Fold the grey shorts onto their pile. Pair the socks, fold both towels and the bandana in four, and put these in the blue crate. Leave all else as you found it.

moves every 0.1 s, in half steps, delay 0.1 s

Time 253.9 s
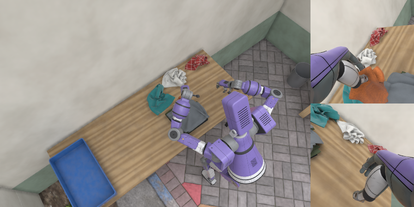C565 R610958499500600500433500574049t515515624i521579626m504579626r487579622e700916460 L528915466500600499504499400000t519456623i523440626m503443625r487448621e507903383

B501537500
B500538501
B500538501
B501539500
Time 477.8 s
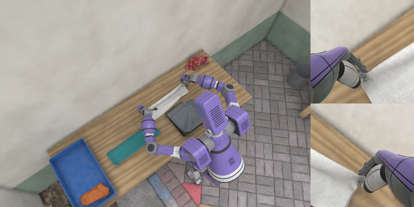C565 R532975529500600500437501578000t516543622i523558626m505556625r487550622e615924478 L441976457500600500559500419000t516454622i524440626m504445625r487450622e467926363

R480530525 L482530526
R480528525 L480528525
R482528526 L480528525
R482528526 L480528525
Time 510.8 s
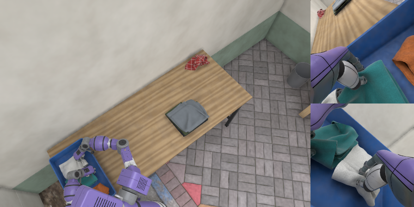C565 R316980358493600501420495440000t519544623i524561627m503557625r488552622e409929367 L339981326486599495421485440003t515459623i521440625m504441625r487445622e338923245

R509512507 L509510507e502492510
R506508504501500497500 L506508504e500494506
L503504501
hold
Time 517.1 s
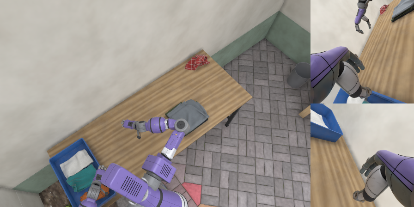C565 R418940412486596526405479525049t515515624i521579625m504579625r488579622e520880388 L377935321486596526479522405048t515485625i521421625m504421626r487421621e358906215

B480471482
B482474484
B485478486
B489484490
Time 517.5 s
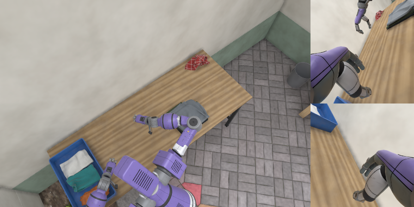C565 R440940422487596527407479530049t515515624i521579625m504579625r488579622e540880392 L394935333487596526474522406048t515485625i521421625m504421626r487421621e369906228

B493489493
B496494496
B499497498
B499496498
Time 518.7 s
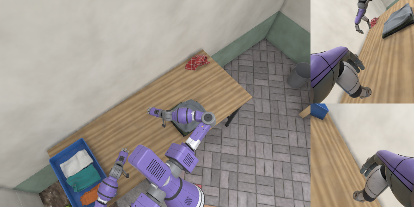C565 R468940437490596528409479537049t515515624i521579625m504579625r488579622e566880400 L415935352490596527467523408048t515485625i521421625m504421626r487421621e383906249

B491464482
B491464482
B490463481
B490464481
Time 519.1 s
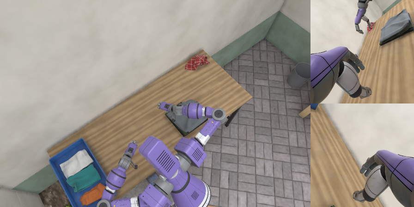C565 R488940449491596528412479542049t515515624i521579625m504579625r488579622e584880406 L431935367491596528462523410048t515485625i521421625m504421626r487421621e393906266

B490465482
B491467483
B492468484
B493471486
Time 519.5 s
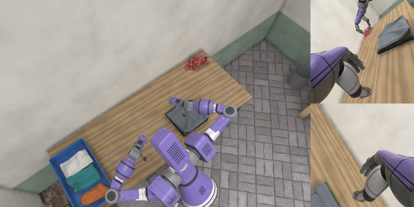C565 R510940459493596529414479547049t515515624i521579625m504579625r488579622e603880411 L448935380492596528457522413048t515485625i521421625m504421626r487421621e405906282

B494475487
B494478489
B495483491
B497487493
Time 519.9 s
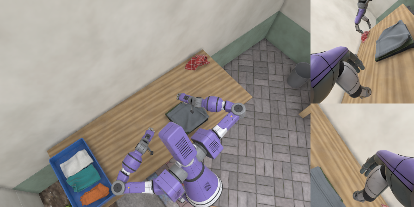C565 R526940466494596529416479550049t515515624i521579625m504579625r488579622e617880414 L461935390494596528454522414048t515485625i521421625m504421626r487421621e413906293

B498492495
B499496498
B500497499
B500494498
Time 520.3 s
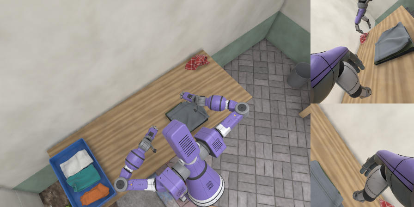C565 R531940468494596529417479552049t515515624i521579625m504579625r488579622e622880415 L465935393494596529452522415048t515485625i521421625m504421626r487421621e417906297

B500490495
B500484492
B500480490
B500476489
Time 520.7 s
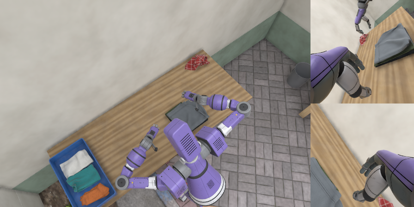C565 R536940471495596529418479553049t515515624i521579625m504579625r488579622e626880417 L469935397495596529451523416048t515485625i521421625m504421626r487421621e419906302

B500473487
B500469485
B500467484
B500465483
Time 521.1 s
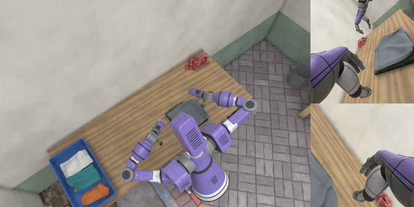C565 R550940479496596529420479556049t515515624i521579625m504579625r488579622e638880422 L480935408496596529448523418048t515485625i521421625m504421626r487421621e427906314

B500464482
B500463482
B500463483
B500464483
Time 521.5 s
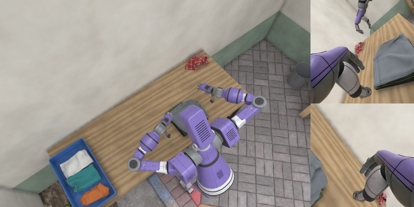C565 R570940490497596529423479560049t515515624i521579625m504579625r488579622e655880427 L497935422497596529444522421048t515485625i521421625m504421626r487421621e438906331

B500464482
B500465482
B500467484
B500470486
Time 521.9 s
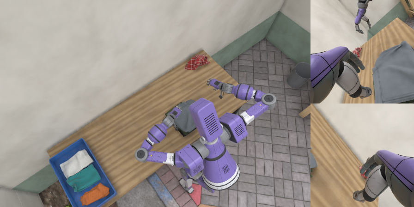C565 R591940499499596530426479564049t515515624i521579625m504579625r488579622e671880432 L513935435499596529439522424048t515485625i521421625m504421626r487421621e450906348

B500473487
B500476488
B500480490
B500485493
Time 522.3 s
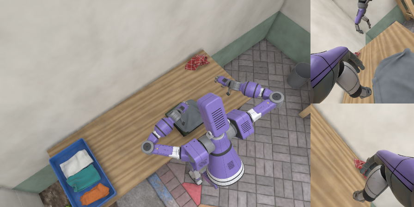C565 R606940505500596530429479567049t515515624i521579625m504579625r488579622e685880435 L527935444500596529436522426048t515485625i521421625m504421626r487421621e460906360

B500489495
B500494497
B500497498
B501496498
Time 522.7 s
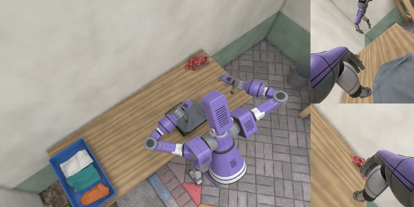C565 R613940507500596530430479568049t515515624i521579625m504579625r488579622e690880436 L533935448500596529435522427048t515485625i521421625m504421626r487421621e464906364

B503492495
B505486492
B507481489
B508476486
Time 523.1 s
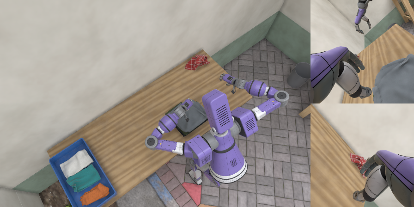C565 R617940509501595530431479569049t515515624i521579625m504579625r488579622e693880437 L536935451501596529434523428048t515485625i521421625m504421626r487421621e467906369

B509472484
B510469482
B511467481
B512466480
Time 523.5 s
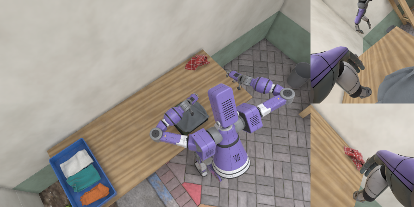C565 R632940517502596530434479572049t515515624i521579625m504579625r488579622e705880442 L548935463502596529431523431048t515485625i521421625m504421626r487421621e475906384

B513463478
B512463478
B512463478
B512465479
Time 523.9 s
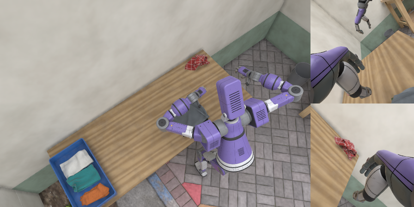C565 R653940527504596529439479577049t515515624i521579625m504579625r488579622e721880447 L565935478504596529426523436048t515485625i521421625m504421626r487421621e488906404

B512466480
B511468482
B510471483
B508475485
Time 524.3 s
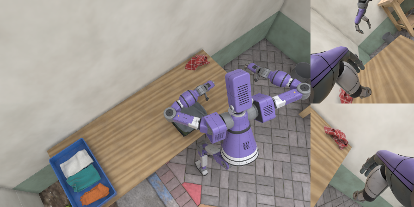C565 R673940535506596529444479580049t515515624i521579625m504579625r488579622e736880451 L583935492506596529423522441048t515485625i521421625m504421626r487421621e501906423

B507479487
B506483490
B504488493
B503493496
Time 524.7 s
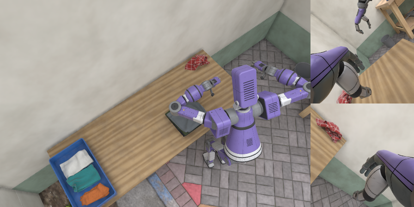C565 R687940539507596529447479582049t515515624i521579625m504579625r488579622e746880453 L595935500507596528420522444048t515485625i521421625m504421626r487421621e509906434

hold
hold
hold
hold
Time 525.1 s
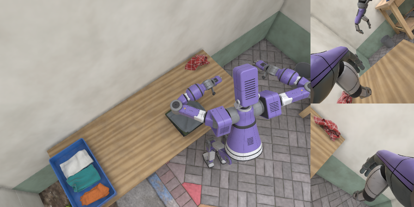C565 R689940540507596529448479583049t515515624i521579625m504579625r488579622e747880453 L597935501507596528420522444048t515485625i521421625m504421626r487421621e511906436

hold
hold
hold
R487504508 L487504506500494500500
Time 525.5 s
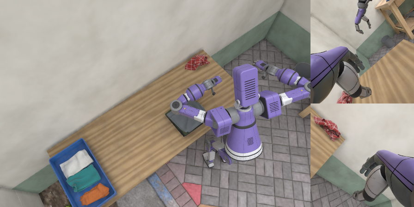C565 R689940540507596529448479583049t515515624i521579625m504579625r488579622e747880453 L597935501507596528420522444048t515485625i521421625m504421626r487421621e511906436

R471508516501498503500 L476510515501488498500
R454512524500496506500 L460516524503484497500
R441514531502496507500 L450520529503480497500
R435518535502496507500 L444524534503476497500
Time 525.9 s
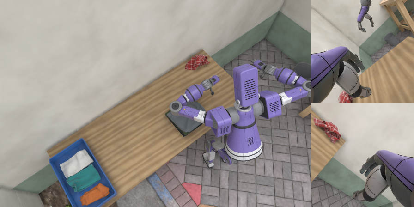C565 R683942543505596529447478582049t515515624i521579625m504579625r488579622e747886458 L592937504506595530425524439049t515485625i521421625m504421626r487421621e510907433

R429520539502496507500 L439524536503472497500
R427518541504496508500 L436524537503472497500
R428518539504496508500 L438524538503472497500
R428520537504496508500 L436526537505472498500
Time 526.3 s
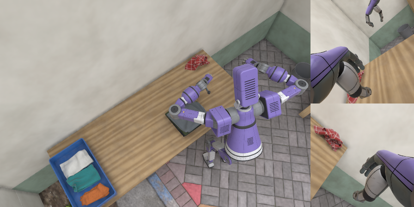C565 R668945552499595530446474580049t515515624i521579625m504579625r488579622e741902471 L579942512503595532439527426049t515485625i521421625m504421626r487421621e508910427

R428520539501496509500 L436526537505472498500
R428518539501496509500 L439524536503474497500
R426520538504494508500 L438526538503472497500
R428520539504496508500e444538540 L438524538505472498500e503512499
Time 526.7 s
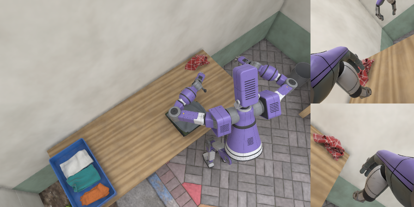C565 R652950560492595531445470578049t515515624i521579625m504579625r488579622e730916482 L565948520498594535456530416049t515485625i521421625m504421626r487421621e508913425

R428520539503496510500 L439524536505472498500
R429518539503496510500 L439524536503472497500
R430518537502496507500 L442524535503474497500
R436516533502496507500 L447522532503476497500
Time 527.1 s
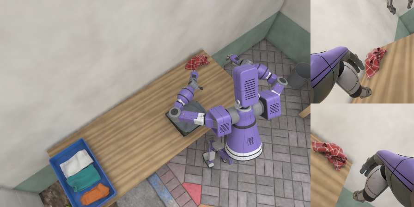C565 R636954569485593532444465575049t515515624i521579625m504579625r488579622e717924491 L551953529493593536475534409049t515485625i521421625m504421626r487421621e509917425

R446514528504496506500 L454518529503480497500
R461510521502498505500 L463514521503484499500
R472508514501498504500 L476510515503488499500
R487504508 L489504507
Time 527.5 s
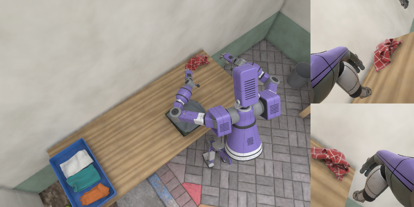C565 R624957575480592533444462574049t515515624i521579625m504579625r488579622e706928496 L541957535490593536490536407049t515485625i521421625m504421626r487421621e511920427

hold
L498500499
R500500500
B500500499
B501498490
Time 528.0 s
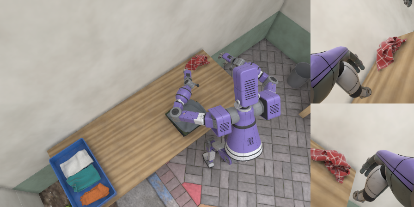C565 R622957576479592533444461573049t515515624i521579625m504579625r488579622e705929496 L539958536489592537493536407049t515485625i521421625m504421626r487421621e512921427

B503495473
B504492455
B505490443
B506489438
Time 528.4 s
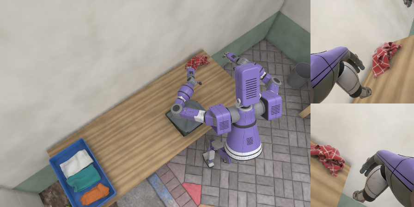C565 R636957578482592534449461577049t515515624i521579625m504579625r488579622e712929492 L550958544492592538486536408049t515485625i521421625m504421626r487421621e515921437

B506490442
B505491452
B503494466
B501497485
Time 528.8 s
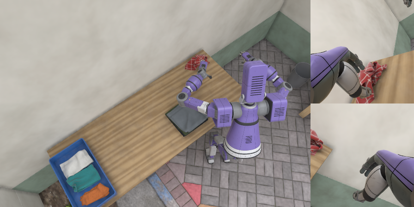C565 R670958578488592537463461585049t515515624i521579625m504579625r488579622e730929481 L580958559498592538470536412049t515485625i521421625m504421626r487421621e526921460

hold
hold
hold
hold
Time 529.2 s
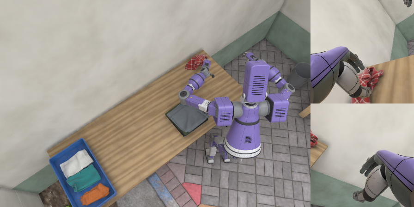C565 R675957578489592537466461586049t515515624i521579625m504579625r488579622e733929479 L584958561499592539468536413049t515485625i521421625m504421626r487421621e528921464

hold
hold
L486500503498496498500
L471502508496490498500
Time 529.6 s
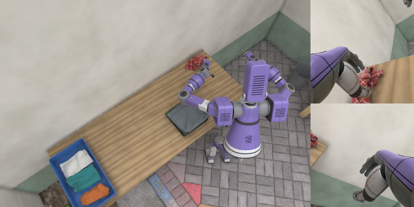C565 R675958578489592537466461586049t515515624i521579625m504579625r488579622e733929479 L585958561499592539468536413049t515485625i521421625m504421626r487421621e528921464

L457504514494484496500
L449506517492480496500
L441510521492478496500
L441514523492478494500
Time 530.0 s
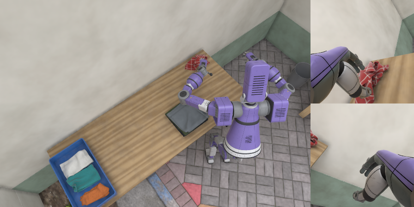C565 R675958578489592537466461586049t515515624i521579625m504579625r488579622e733929479 L576959564498594534479533408049t515485625i521421625m504421626r487421621e528920463

L440522525490476493500
L446524525490476493500
L450524525490474493500
L454526525492476494500
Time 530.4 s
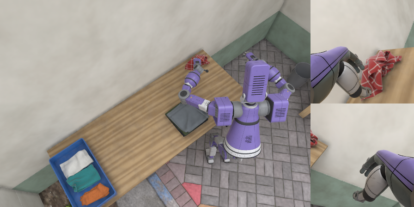C565 R675958578489592537466461586049t515515624i521579625m504579625r488579622e733929479 L563963569497596527497527404049t515485625i521421625m504421626r487421621e529921465

L456530528492476496500
L460534530490478495500e524502529
L464540530490478497500
L466548528490480497500
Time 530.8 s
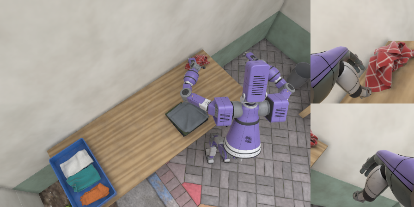C565 R675958578489592537466461586049t515515624i521579625m504579625r488579622e733929479 L554970574498598520515520403049t515485625i521421625m504421626r487421621e534922470

L473548524492482498500
L479544523494484498500
L485534517494488500500
L489524511496492500500
